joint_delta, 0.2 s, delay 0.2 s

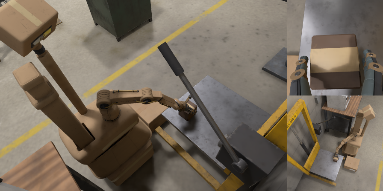R joints 34 89 48 49 29 -2, 516 -218 422, 57 3 -82, 4 -100 0, 106, tips 0 -63 122, 10 63 123, -10 63 123. Torso joints 126. Camera -92 -675 1619, 30 51 -80, 76 -64 -12

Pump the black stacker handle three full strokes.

R500509490498501502500t500500501i500500500m500500500 T533
